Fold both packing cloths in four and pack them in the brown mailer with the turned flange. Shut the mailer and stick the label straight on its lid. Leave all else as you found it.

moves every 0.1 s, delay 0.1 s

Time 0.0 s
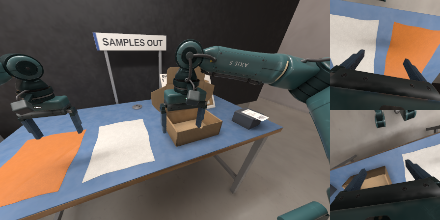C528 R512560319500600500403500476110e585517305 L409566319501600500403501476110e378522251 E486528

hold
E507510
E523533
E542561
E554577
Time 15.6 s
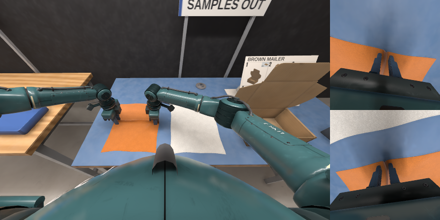C548 R486633337500600500498500400020e551568302 L431632339500600501502499600020e387544286 E500549

hold
hold
R501503500500500500497
hold
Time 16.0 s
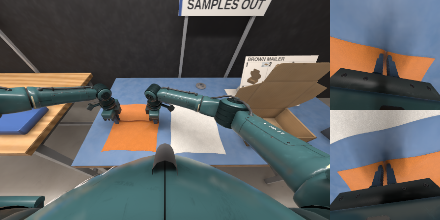C548 R486633337500600500499500400011e552568302 L430632339500600500502500600011e387544286 E500549

R501503501500501500504
R501503501500501500495 L499504500500500500495
L499504500500500500495
hold
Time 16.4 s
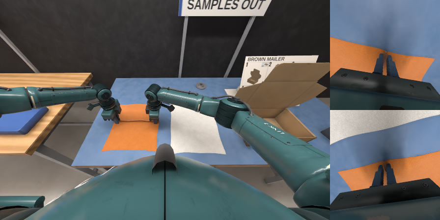C548 R486633337500600500498500400006e552568302 L430632339500600500502500600008e387544286 E500549

hold
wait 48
R504492502 L502492501
R507478504 L504479503
R509461506 L507461506
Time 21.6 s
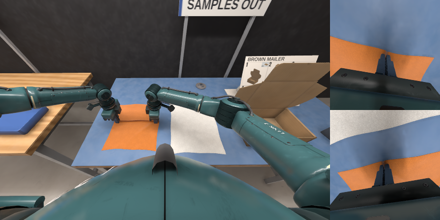C548 R487632337500600500498500400003e553568302 L431631338500600500502500600003e387544286 E500549

R511452507 L509451507e500479502
R512448511e508486505 L509448511e504476504
R512449515e506473508 L510449515
R512453521 L509452521
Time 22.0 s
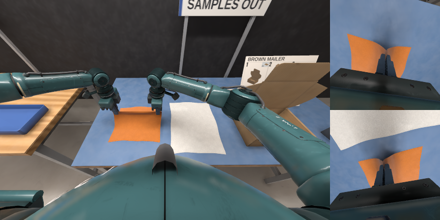C548 R491613340499600501498501400003e557561304 L434612342500600500502500600003e387536286 E500549

R511454527 L509454527
R510457530 L508457532
R510460532500499499500 L507460532
R510471526 L508471526
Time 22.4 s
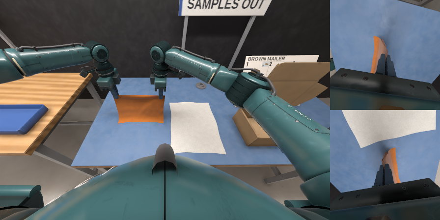C548 R495593351499600500498500400003e556548307 L438592352501600500503500600003e394529292 E500549

R510486515 L508487515
R506511496 L504512495500499501500
R503532478 L500533477e485507491
R500543466 L497543466
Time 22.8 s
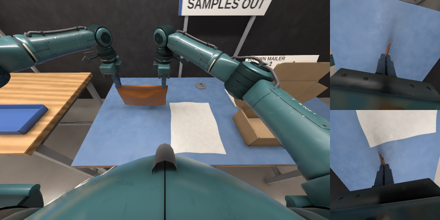C548 R498587357499600500499500400003e554544308 L442586358501600500502500600003e400527295 E500549

R500542463e523527494 L498542462
R500542462e520525493 L498542461
R500541461 L498541460
R500541460499501500500 L498541459
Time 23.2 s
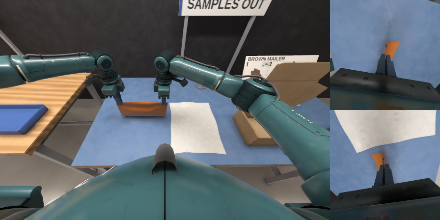C548 R498604342500600501499501400003e563555306 L441603344500600500502500600003e391532290 E500549

R500541460 L498541459
R500541459 L498541460500500500500
R500540461 L498540461
R500534467 L499533466
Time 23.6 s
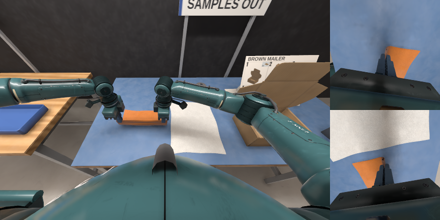C548 R497620326499600500498500400003e569566301 L441619327500600500502500600003e385538284 E500549

R500526475500500500524 L499525474500500500523
R500515485 L499515485e498504497
R500506493 Le500500500
hold
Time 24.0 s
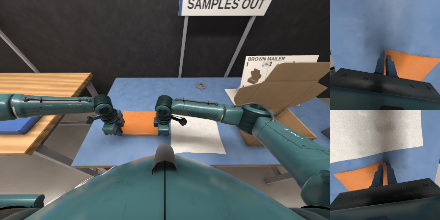C548 R498631316500600501498501400016e571572298 L440630317500600500502500600011e382543281 E500549

hold
L500500499
R500498500499500500509 L500498499500500500509
R500489500 L500488499
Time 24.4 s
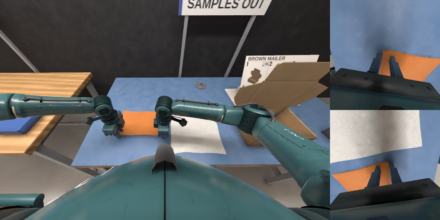C548 R498630315499600501498501400027e571572298 L440630317500600500502500600026e382542281 E500549

R499478500500502500513 L501478503500502500506
R498473500501512500500e499489505 L503478516498513498500
R495474500500524501500e496492504 L506484531495524496500
R489478500500530501500 L508488540494529496500
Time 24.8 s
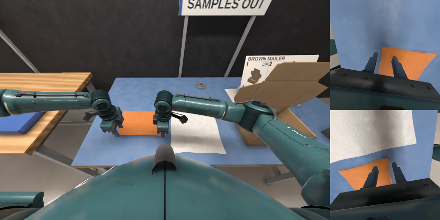C548 R497623315499600501491501400040e571570299 L441623319501600499509501600040e382539281 E500549

R483483500500531501500 L509488541495531495500
R478488500500531501500 L508488539495531495500
R476493501500531501500 L508488539495531495500
R475497501500531501500 L510488540495531495500
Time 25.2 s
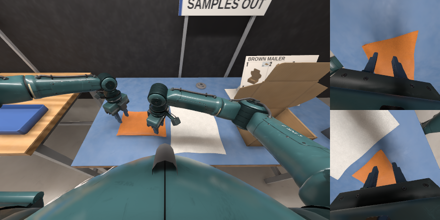C548 R491616316499600502450501414040e565569300 L444618336506599490550506586040e391539290 E500549

R474499501500531501500 L512488538496531495500
R474499501500531501500 L520491531496531495500
R474500501500531501500 L529495523495531496500e549504522
R475500501500530501500 L537499510495531496500e547503518
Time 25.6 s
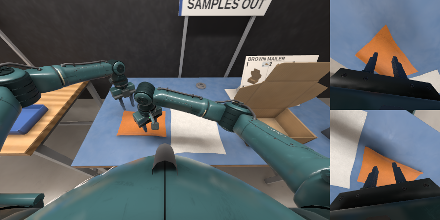C548 R480615316499600503417501444040e553572300 L450613351506598480583506556040e407541300 E500549

R476500501500530501500 L539502499496531496500
R479500501501531501500 L533504493496531495500
R484500500501529501500e483501496 L525504493496528495500
R492500500500518501500 L513502496497518497500
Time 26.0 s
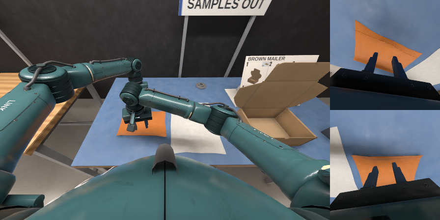C548 R470615317500600505401500485040e542573298 L465613352502596471599502514040e424544306 E500549

R497500500500507501500 L505501499
hold
hold
R501514504500500500500 L499513502
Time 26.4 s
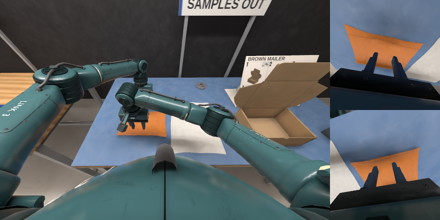C548 R468615316500600505400500502040e540573297 L469614351499595469600500498040e429545307 E500549

R501527507 L499526504
R502535509500501500500 L499534505500501500500
R501534508 L500532506
R501527505 L500526503
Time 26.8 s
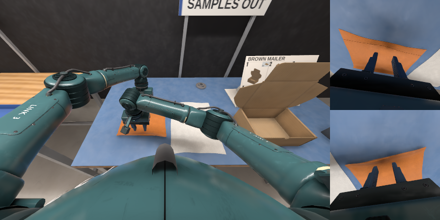C548 R468624319500600505400500502040e540576296 L468623352499595469600500497040e432550306 E500549

R500519501 L500519501
R500510500 L500510501
L500504500
hold
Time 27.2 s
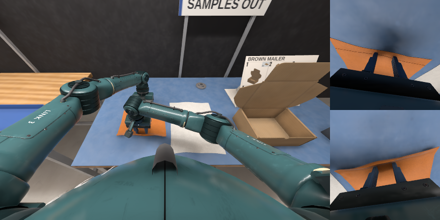C548 R468632320500600505400499503040e540579294 L469631353499595469600500497040e437555306 E500549

hold
hold
R500503500500500500490 L500503500500500500490
hold
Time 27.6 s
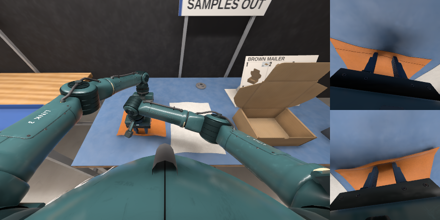C548 R468632320500600506400500503039e540579294 L468631353499595469600500497040e437555306 E500549

hold
L499503500499500501497
hold
hold
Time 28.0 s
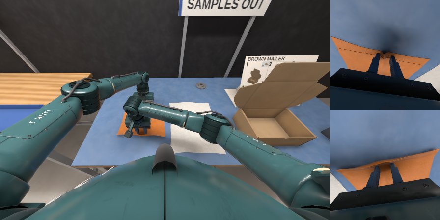C548 R468632320500600506400500503030e540579294 L469631353499595469600500497028e437555306 E500549

hold
R500503500500500500490 L499503500500500500490
L499503500500500500490
hold
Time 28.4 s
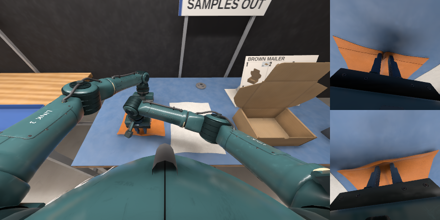C548 R468632320500600506400500502023e540579294 L469631353499595469600500497018e438555306 E500549

hold
R500503500500500501490 L499503499500500500491
hold
L499503500
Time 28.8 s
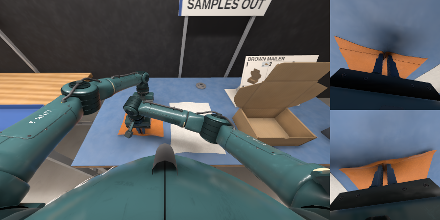C548 R469632320500600506400500502011e540579294 L469631353499595469600500497010e437555306 E500549

R499503500499500500497
hold
R500503500500500500504
hold
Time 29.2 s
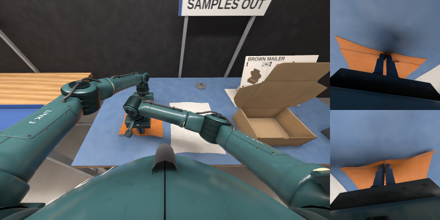C548 R468632320500600505400500502007e540579294 L469631353499595469600500497009e437555306 E500549

R501503500500500500495 L499503500500500500495
R501503500500500500495 L499503500500500500495
hold
hold
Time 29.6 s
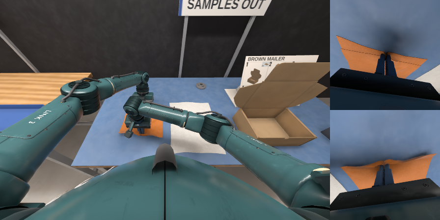C548 R468632320500600506400500502003e540579294 L468631353499595469600500496005e437555306 E500549

hold
L500503500500500500490
hold
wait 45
R499491500 L499491500
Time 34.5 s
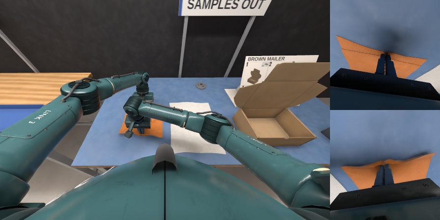C548 R468632320500600506400500502003e540579294 L468631353499595469600500496004e437555306 E500549

R497477500 L497477500e487482503
R494459500 L494460501
R491450499e490477511 L491450500
R484448499499500500500e484467513 L485447500
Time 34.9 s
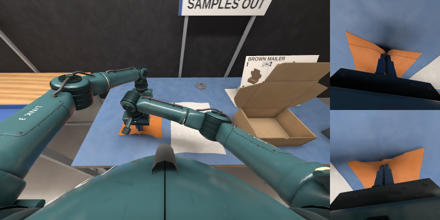C548 R467623320500600506400500503003e539576296 L467622353499595469600500496004e432549307 E500549

R477449499e479456513 L477448500
R472452499e475448511 L471451500
R472459499e475454505 L472458500
R488485500e490479502 L488484500
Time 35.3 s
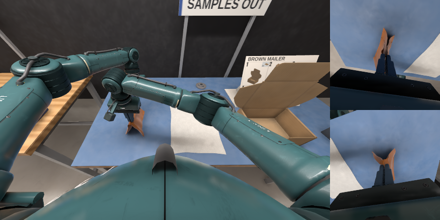C548 R459602320500600505400500503003e531559301 L459601353499595469600499496004e422538306 E500549

R509513500 L508513501
R526534501 L525534501500500501500
R534541500 L534540500
R537541499 L537541499
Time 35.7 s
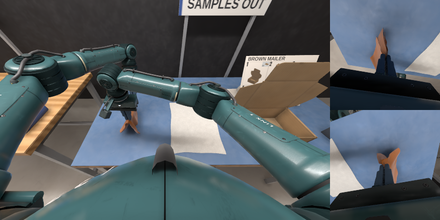C548 R460603320500600505400500503003e533557302 L460602353499595469600500496004e423538306 E500549

R539540499 L539540499e537522503
R540540500 L540540499e544522502
R538539500 L539538499
R532532500 L532533499
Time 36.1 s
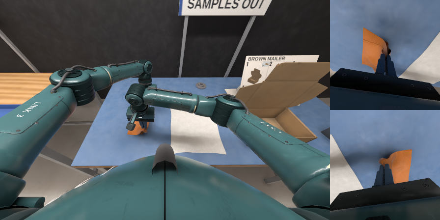C548 R476620320500600505400500503002e549567302 L476618353499595469600500497004e439548307 E500549

R524524500501500500524 L524524500500500500522
R513513500e512510495 L513513500
R505505499
hold
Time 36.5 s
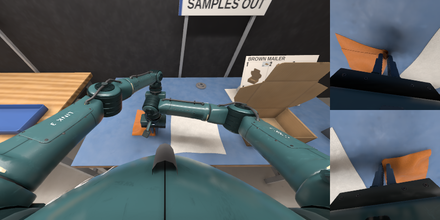C548 R486631319499600506400499502014e559573299 L486629352499595468600500497019e455556304 E500549

L500500501
hold
R500498501500500500509 L501498500500500500509
R500485501 L499486500
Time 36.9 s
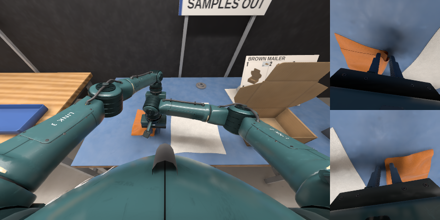C548 R486631319500600506400499502026e560574299 L486629352499595469600500497026e456556304 E500549

R501471500499499499513 L500473500501498500512
R509459501498489498500 L501469500502489502500
R520457503496479496500 L503474499503479503500e474479505
R536468507495474494500 L507478497504474504500
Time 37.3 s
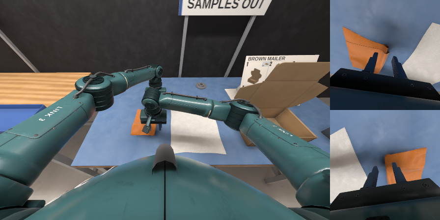C548 R488620320501600504400501497040e561569301 L487620352500595470600501503040e448550307 E500549

R548484510495473494500 L510481495505473504500
R555497512495473494500 L515486492505472504500
R557501512495473494500 L518491490504472504500
R557503512495473494500e536487493 L520496489504473504500
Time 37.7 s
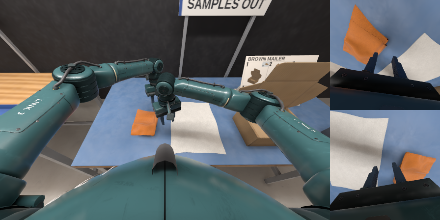C548 R506612323508600499409506460040e573562302 L491613350504597478591505540040e439544308 E500549

R557502513495473494500 L520500489504473504500
R557502514495473494500 L520503488504472504500e501492500
R557503513495473494500 L519504488504472504500e505491501
R557503513495473494500 L520504489505473504500
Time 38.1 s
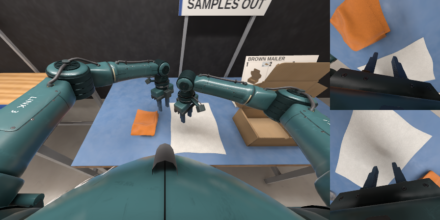C548 R530613328517598495432508427040e588557298 L499612346506599485568507573040e438541308 E500549

R557503513495472494500 L520505489505473504500
R557502514495472494500 L519504489505473504500
R555502514496473494500 L518504489504473504500
R546502512496473494500 L516503490504473504500
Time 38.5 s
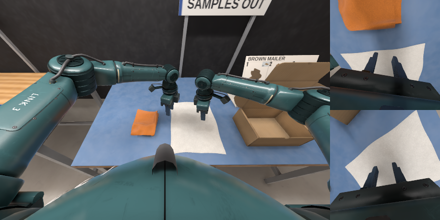C548 R553614334526596496465505406040e600553292 L507614341504600494535504594040e442538308 E500549

R535501509496475494500e512490493 L511503493504474504500e513492500
R519500505497483496500 L506501497503483502500e507493499
L502500499
hold
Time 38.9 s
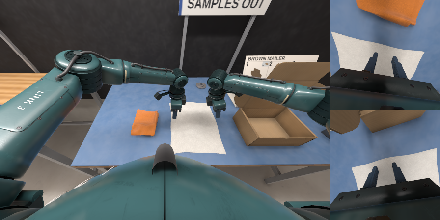C548 R568614337533594500498500400040e605549289 L512615338500600500502500600040e447536308 E500549

hold
R502514500500500498500 L501513501
R505529500500500496500 L503527502
R507537499500500495500 L504535503500499500500
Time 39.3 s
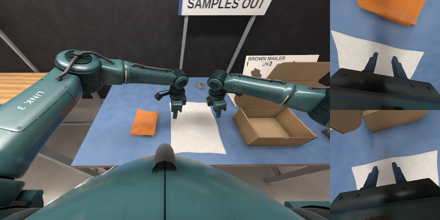C548 R569615338535594500499500400040e605550289 L512616338500600500501500600040e447537308 E500549

R506534499500500495500 L504532503500499500500
R504527499 L502526501
R501520500 L501519500
R500510500 L500510500
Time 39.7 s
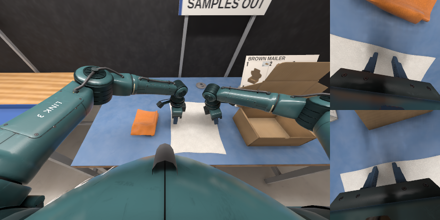C548 R571629337540591500499500400040e602556290 L514629339500600500501500600040e451546307 E500549

R500506499
R500506500500500500490 L499504500500500500490
hold
hold
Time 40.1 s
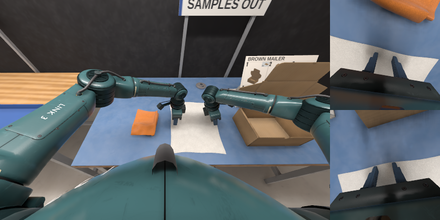C548 R571631338541591500499500400038e602557290 L514631339500600500501500600035e452548307 E500549

R501506500
R501506500500500501490 L499504501500500501490
hold
hold
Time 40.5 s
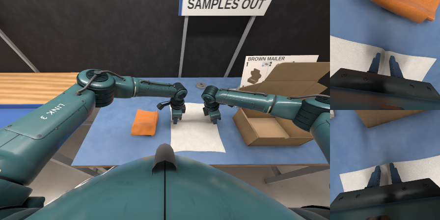C548 R571631338541591500499500400022e602557290 L514631339500600500501500600022e452547307 E500549

L500504501500500500497
hold
hold
R501506500500500500490 L500504500500500500491
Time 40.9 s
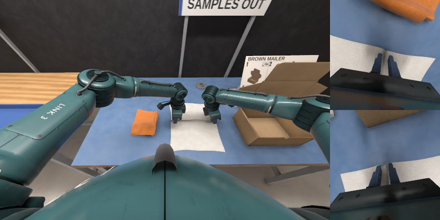C548 R571631338540592500499500400021e602557290 L514631339500600500501500600018e452547307 E500549

hold
L499504501
R501506500500500500497
hold
